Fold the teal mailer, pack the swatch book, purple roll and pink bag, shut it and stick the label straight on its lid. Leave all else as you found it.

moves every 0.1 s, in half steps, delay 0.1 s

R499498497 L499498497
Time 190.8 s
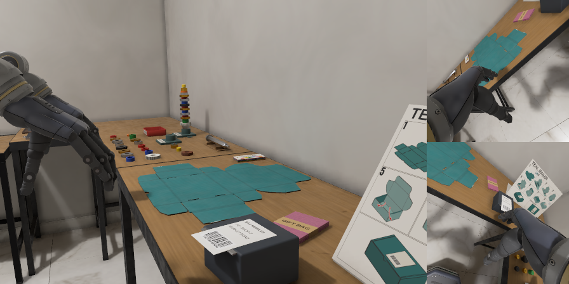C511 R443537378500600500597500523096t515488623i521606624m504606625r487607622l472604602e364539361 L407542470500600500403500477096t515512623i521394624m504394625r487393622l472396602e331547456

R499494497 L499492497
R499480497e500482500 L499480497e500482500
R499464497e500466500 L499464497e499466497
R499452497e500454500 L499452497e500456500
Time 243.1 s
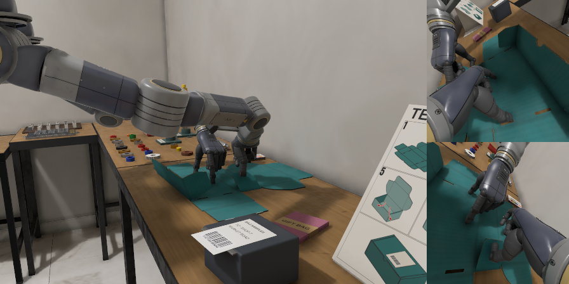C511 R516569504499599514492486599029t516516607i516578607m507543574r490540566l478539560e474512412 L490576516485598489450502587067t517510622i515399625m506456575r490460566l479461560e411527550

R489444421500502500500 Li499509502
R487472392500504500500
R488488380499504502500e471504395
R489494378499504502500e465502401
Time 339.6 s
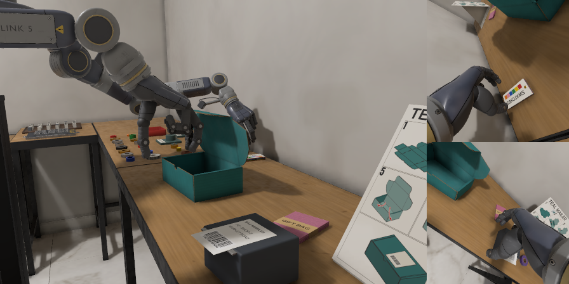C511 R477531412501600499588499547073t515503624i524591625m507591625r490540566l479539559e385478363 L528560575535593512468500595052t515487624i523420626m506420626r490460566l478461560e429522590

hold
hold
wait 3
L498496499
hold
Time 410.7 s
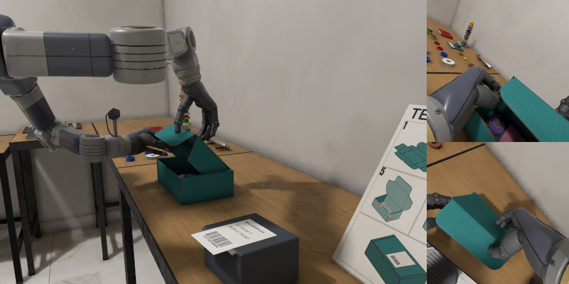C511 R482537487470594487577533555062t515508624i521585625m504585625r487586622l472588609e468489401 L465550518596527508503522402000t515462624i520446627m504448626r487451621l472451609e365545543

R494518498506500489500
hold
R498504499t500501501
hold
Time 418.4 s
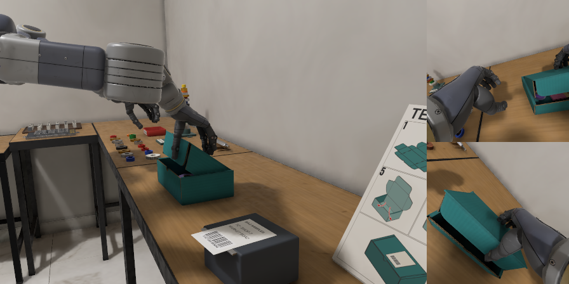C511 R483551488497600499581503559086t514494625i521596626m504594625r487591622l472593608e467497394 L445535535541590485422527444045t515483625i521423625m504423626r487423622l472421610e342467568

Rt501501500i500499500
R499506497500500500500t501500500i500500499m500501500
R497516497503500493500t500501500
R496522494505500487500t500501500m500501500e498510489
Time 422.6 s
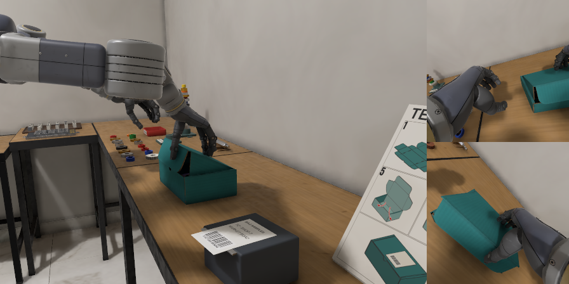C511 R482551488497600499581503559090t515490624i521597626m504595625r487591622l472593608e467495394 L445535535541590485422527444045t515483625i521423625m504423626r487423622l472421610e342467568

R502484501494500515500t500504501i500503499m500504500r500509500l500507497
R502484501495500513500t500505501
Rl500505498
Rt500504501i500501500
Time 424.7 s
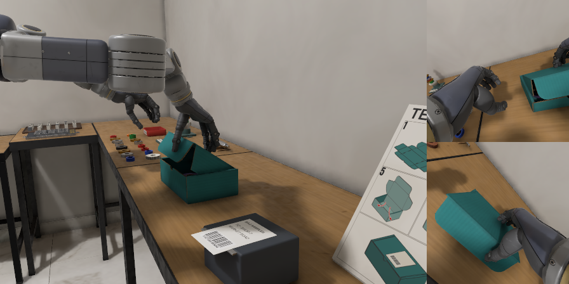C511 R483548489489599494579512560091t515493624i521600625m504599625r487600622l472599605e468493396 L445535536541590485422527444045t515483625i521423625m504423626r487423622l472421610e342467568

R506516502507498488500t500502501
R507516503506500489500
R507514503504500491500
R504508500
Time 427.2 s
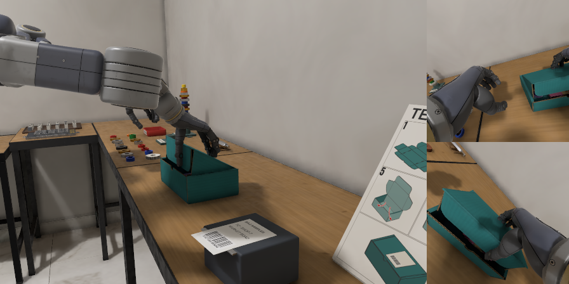C511 R485555489507600505579491561088t515497625i521601625m504599624r487594622l472595607e467499392 L445535535542590485422527444045t515483625i521423625m504423626r487423622l472421610e342467568

Ri500494501
hold
R497516497
R495518496493502508500
R494520493491502512500m501496501
R492522493
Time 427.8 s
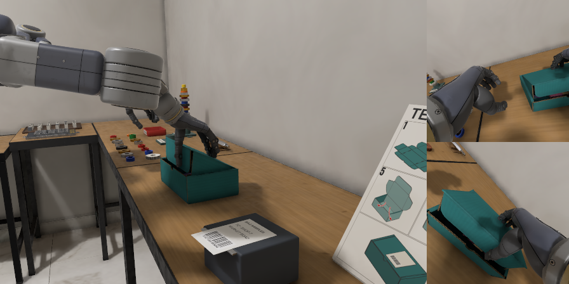C511 R484555489507600504580492560089t515497625i521601625m503600624r487594622l472595607e467499392 L445535535542590485422527444045t515483625i521423625m504423626r487423622l472421610e342467568

R492524493493500512500t499504501
Rt499506501
R493522495491500512500
Rt499509501i500492502
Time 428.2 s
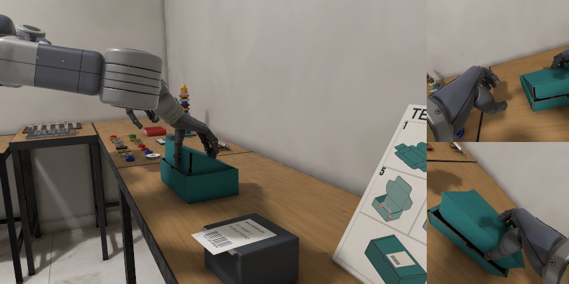C511 R484555489506600504580493560091t516496625i521602624m503602624r487594622l472595607e467499392 L445535535542590485422527444045t515483625i521423625m504423626r487423622l472421610e342467568

Rt500510501i500491502m501493502
Rt500511501i500490502
Rm501492502
hold
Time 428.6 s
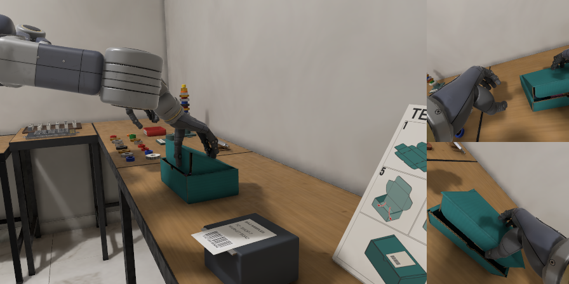C511 R484555489506600504580493560087t516500625i521602624m504602624r487594622l472595607e467499393 L445535535542590485422527444045t515483625i521423625m504423626r487423622l472421610e343467568

Rt499505501i500492502m501493502
Rt499497500i500499500m500499500
Rt498488497i500499500m500499500
Rt497488497i500499500
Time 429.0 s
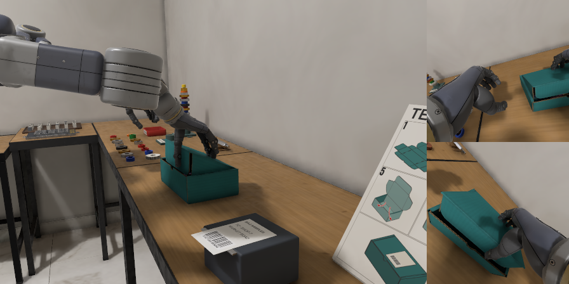C511 R484555489505600504580494560092t516496625i520604624m503603623r487595622l472595607e467499393 L445535535542590485422527444045t515483625i521423625m504423626r487423622l472421610e343467568

Rm500499501r500499500
Rt498499500
Rt499503500
Rt499504500r500501500
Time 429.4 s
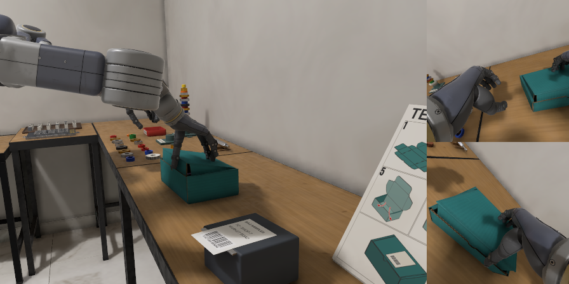C511 R483557489503600502580496560096t513486622i520603624m503602623r487594622l472595607e467499393 L445535535541590485422527444045t515483625i521423625m504423626r487423622l472421610e342467568

Rt499504501
Rt499499500
hold
Rt500498499
Rt500498499
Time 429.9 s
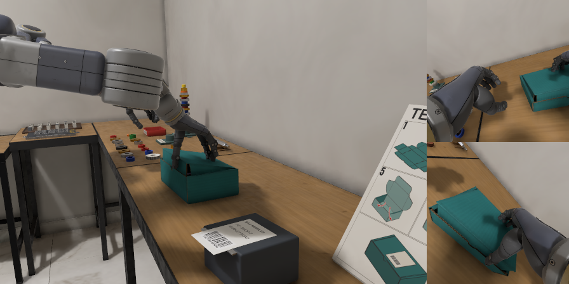C511 R483557489503600502580497560096t512488623i520603624m503602623r487594622l472595607e467499393 L445535535541590485422527444045t515483625i521423625m504423626r487423622l472421610e342467568

Rt500498500
Rt500500501
R498510495495500509500t500500501
R500512496492500514500
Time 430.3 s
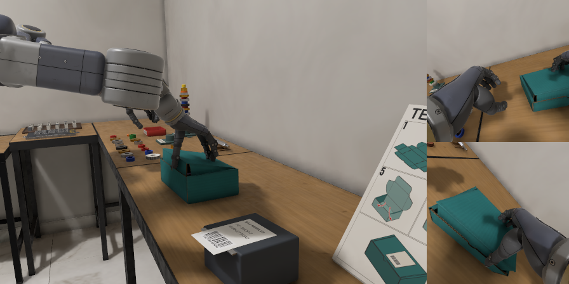C511 R483557489503600502580497560096t512486622i520603624m503602623r487594622l472595607e467499393 L445535535541590485422527444045t515483625i521423625m504423626r487423622l472421610e342467568

R499510497491500518500
R499508497491500518500
R499508497491500518500
R497510497491500518500e502494518
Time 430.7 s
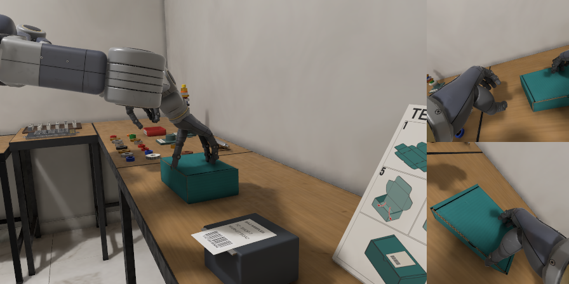C511 R483557489493600497579508560096t512487622i521602624m503602623r487594622l472595607e467499395 L445535536541590485422527444045t515483625i521423625m504423626r487423622l472421610e342467568

R497512497491500518500
R495514496490500520500
R494516493494500517500
hold
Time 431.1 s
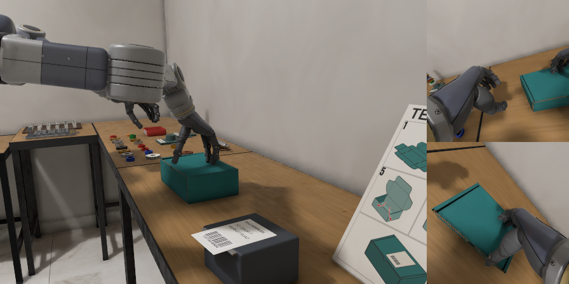C511 R483556489484599493578517560096t512487622i520602624m503603622r487594622l472595607e467497398 L445535535542590485422527444045t515483625i521423625m504423626r487423622l472421610e342467568

hold
R488490491
R484460485495500507500
R482436463501498498500t500499500e502466462
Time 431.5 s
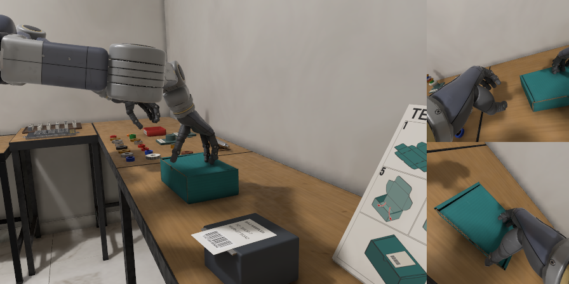C511 R483556488483598492578518560096t512487622i521602624m503604623r487594622l472595607e467497397 L445535536541590485422527444045t515483625i521423625m504423626r487423622l472421610e342467568

R475426437506496489500t500498499e497460430
R469430418508494484500t499497499e488466408
R471440414510494480500
R478456429508496484500t500498499
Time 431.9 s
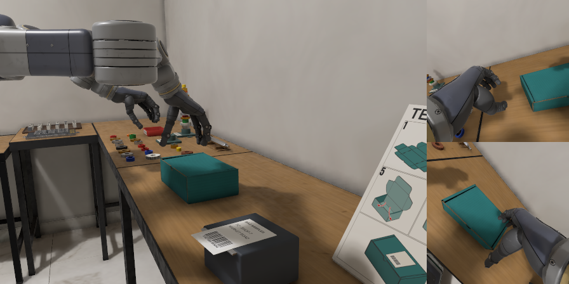C511 R478541477490599495578510562096t512485621i521602624m503602624r487594622l472595607e466489383 L445535536541590485422527444045t515483625i521423625m504423626r487423622l472421610e342467568

R482468451506496489500
R491484473502498494500
hold
hold
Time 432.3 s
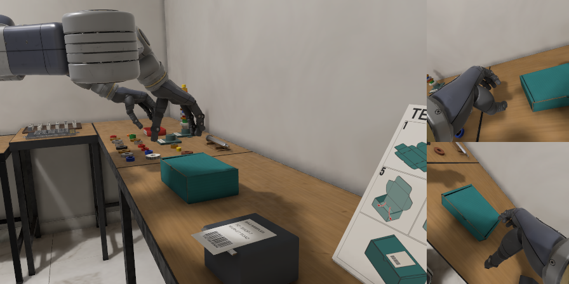C511 R475534465500600500576500564096t511483621i521602624m503602624r487594622l472595607e462488369 L445535535541590485422527444045t515483625i521423625m504423626r487423622l472421610e342467568

hold
hold
Le494522504
Le486544508
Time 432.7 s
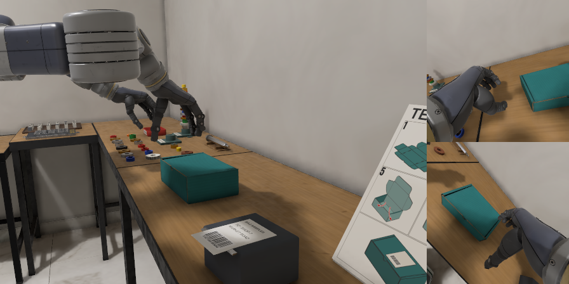C511 R475534465500600500576500564096t511483620i521602624m503602624r487594622l472595607e462488369 L445535535541590485422527444045t515483625i521423625m504423626r487423622l472421610e342467568

Le485552507
Le490542505
hold
hold
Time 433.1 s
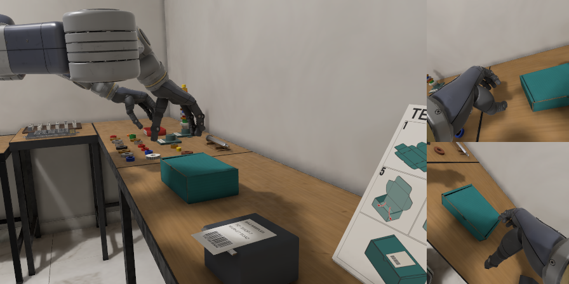C511 R475534466500600500577500564096t511483620i521602624m503602624r487594622l472595607e462487369 L445535535541590485422527444045t515483625i521423625m504423626r487423622l472421610e339476569

hold
hold
B499502495
B496506483
R496498499 B493511468
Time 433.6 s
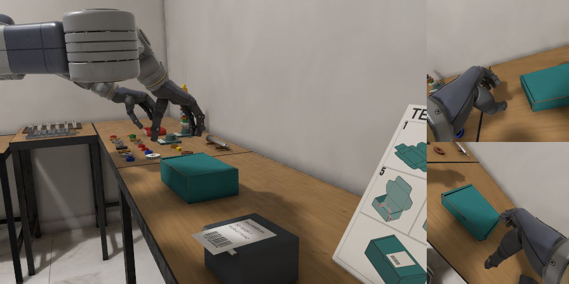C511 R475534465500600500577500564096t511483620i521602624m503602624r487594622l472595607e462487369 L446535535541590485421527444045t515483625i521423625m504423626r487423622l472421610e339477569

B490516455
B487521444
B485524436
B485525430
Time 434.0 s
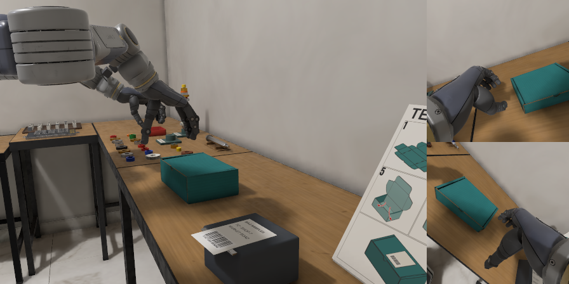C511 R471534454500600500584500554096t511483620i521602624m503602624r487594622l472595607e446487361 L451535528539590479415527455045t515483625i521423625m504423626r487423622l472421610e350476575

B485525429
B485525431
B486523437
B488520445
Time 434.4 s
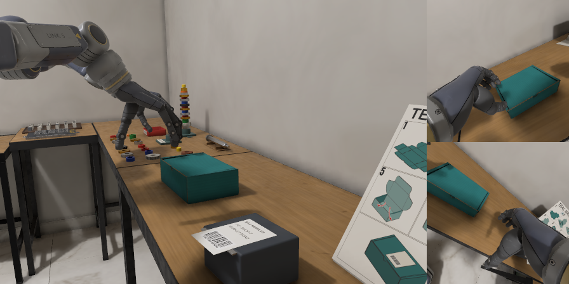C511 R462534438500600500594500534096t511483620i521602624m503602624r487594622l472595607e417487352 L458535514534590472407527474045t515483625i521423625m504423626r487423622l472421610e369476582

B491516456
B494511469
B497505485
hold
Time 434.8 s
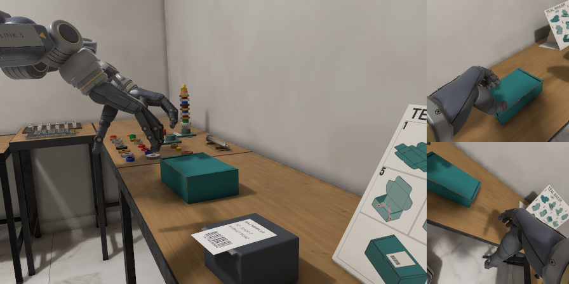C511 R454534430500600500598500521096t511483620i521602624m503602624r487594622l472595607e398487350 L461535505529590467404527487045t515483625i521423625m504423626r487423622l472421610e382476584

hold
hold
hold
hold
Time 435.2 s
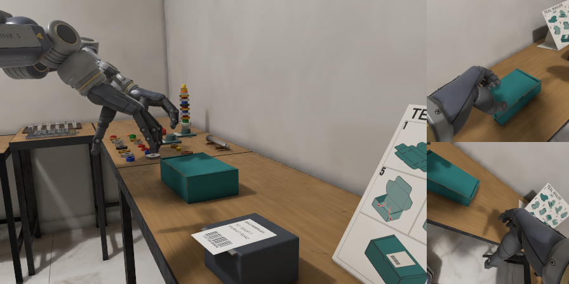C511 R454534429500600500598500520096t511483620i521602624m503602624r487594622l472595607e397487350 L461535504529590467404527488045t515483625i521423625m504423626r487423622l472421610e383476584

hold
hold
R500500494t501503501i500495501m501497501
R509500469502496494500t504520504i500487501m501488501r500491500l501492502
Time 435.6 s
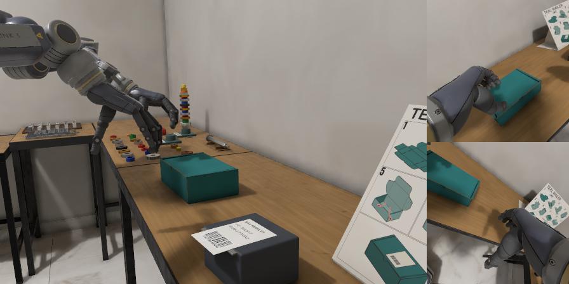C511 R454534429500600500598500521096t511483620i521602624m503602624r487594622l472595607e397487350 L461535504529590467404527488045t515483625i521423625m504423626r487423622l472421610e383476584

R518500441504492489500t503522504i500485501m501486501r500488500l501489502
R527500412506490485500t502518502i501487500m500487501r500488500l500489501e420526452
R536500394506488483500t500512500i501488500m500488500r500488500l500488500e409524453
R539502386507486481500t500511500i500488500m500488500r500488500l500490500e411532464
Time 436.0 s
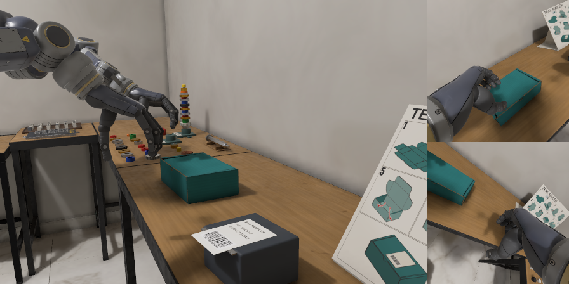C511 R458534417506600503596493525068t515504625i521586625m504588625r487583622l473584609e386491343 L461535505529590467404527488045t515483625i521423625m504423626r487423622l472421610e383476584

R540502385506484479500t500511500i500488500m500488500r500495500l500495500e421536476
R540500385506486479500t500511500i500495500m500495500r500496500l500498500
R539500386505486481500t500509500i500496500m500495500l500499500
R538502388505486481500t501505499i500496499
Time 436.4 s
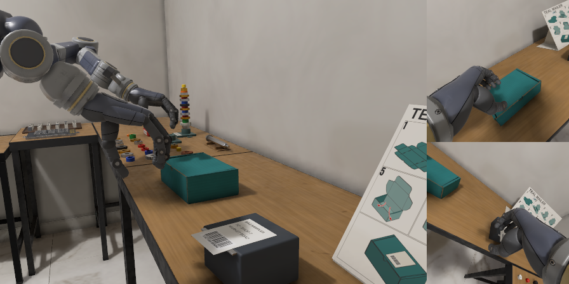C511 R467535396518598509592480534043t515516625i521573625m504574625r487573622l473575609e369498337 L461535504529590467404527488045t515483625i521423625m504423626r487423622l472421610e383476584

R535502396505486482500t500502500i500499500
R529502419504488484500t501506499i500497500
R519500443502492488500t501513497i500494499m500497499e509526510
R509500471500496494500t500499500i500501500m499500500e507510505
